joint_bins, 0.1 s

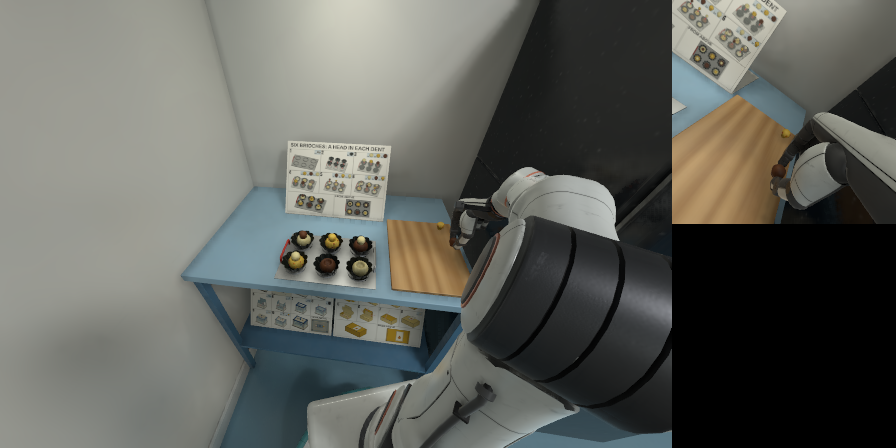R joints 48 -2 112 15 47 -58, 481 -335 944, 0 1 -100, 95 -31 0, 8, tips 21 46 177, 22 87 178, 10 63 94, -14 59 84, -31 58 76. Torso joints 363. Base. Head -10 39. Camera 25 140 1441, 76 -13 -63, -17 -98 0

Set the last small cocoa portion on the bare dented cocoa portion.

120 120 133 121 126 143 0 128 128 128 128 128 128 128 128 128 128 128 128 128 128 128 128 128 128 128 128 128
